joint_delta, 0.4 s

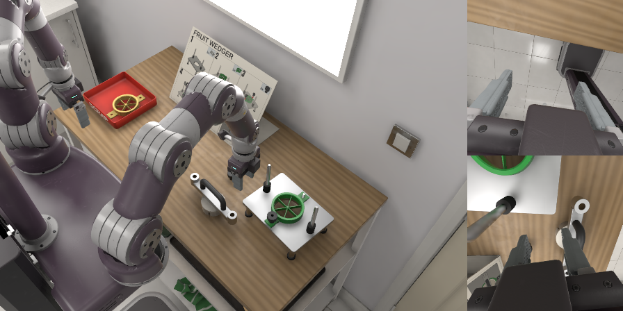R joints -14 50 27 78 -2 26 96, 482 -89 1055, 0 -1 -100, -99 -15 0, 48. L joints 50 5 48 111 0 16 -49, 239 399 1155, 0 1 -100, 0 -100 -1, 94. Torso joints 980. Base. Camera -87 -612 2129, 44 44 -78, 71 -70 0

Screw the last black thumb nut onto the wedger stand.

R446620450375510552183500 L500500500500501500498500 B500500500
